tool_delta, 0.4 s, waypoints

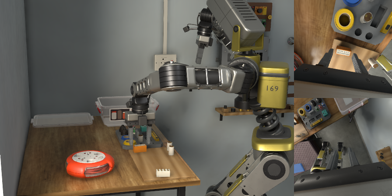R 241 272 1941, -17 99 0, 2 1 100, 30. L -24 543 1582, 0 100 0, 96 0 29, 59. Base. Camera 594, 0 23 97, 100 -1 0

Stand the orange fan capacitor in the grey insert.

R500500500 L502501517500500499500 B500500500
